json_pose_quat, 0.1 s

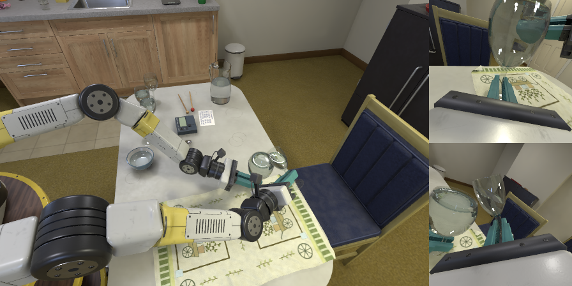R 996 45 174, 82 54 -19, 50 -51 70, 8. L 928 109 53, 87 -41 -26, -43 -90 0, 9. Camera 651 -324 752, 17 69 -71, 97 -23 1
{"right": {"position": [0.996, 0.045, 0.174], "rotation": [0.067, 0.594, 0.492, 0.633], "gripper": 0.008}, "left": {"position": [0.928, 0.109, 0.053], "rotation": [0.132, 0.774, -0.174, 0.594], "gripper": 0.009}}

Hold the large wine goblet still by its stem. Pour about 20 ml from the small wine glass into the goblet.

{"right": {"rotation": [0.067, 0.594, 0.491, 0.633], "gripper": 0.006}, "left": {"position": [0.928, 0.109, 0.054], "rotation": [0.131, 0.774, -0.175, 0.595], "gripper": 0.007}}
